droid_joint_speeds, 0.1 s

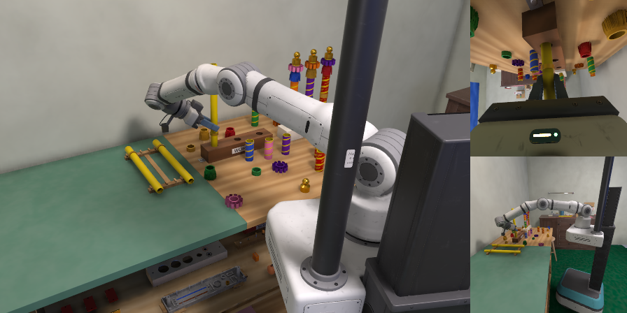R joints -39 76 41 134 -95 -52, 670 289 904, 14 -80 -58, 98 17 0, 21. Torso joints 531. Base. Camera -639 410 1547, 85 -13 -50, -14 -99 1

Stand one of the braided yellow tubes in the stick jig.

[0.00, 0.13, -0.08, 0.00, 0.04, 0.04, 0.86, -0.002, 0.000, 0.000, 0.00]
